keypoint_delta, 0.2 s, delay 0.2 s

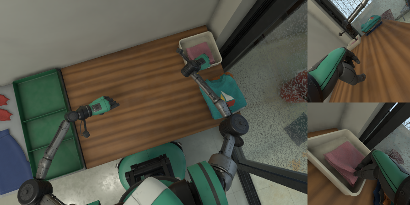R 254 1117 413, 5 99 13, 82 -11 56, 0, tips 15 38 127, 16 54 126, 6 45 65, -10 42 58, -22 41 52. L -207 1070 156, 35 91 21, -85 41 -34, 21, tips 15 -21 125, 15 -72 125, 6 -43 75, -10 -40 66, -22 -39 60. Base. Camera 1164, 0 99 17, 100 0 0

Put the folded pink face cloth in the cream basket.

R498497498t501516495i502487496m500500500r500500500l500500501 L500500500496502498504498501t500501500i500500500m500500500l501500500 B500500500
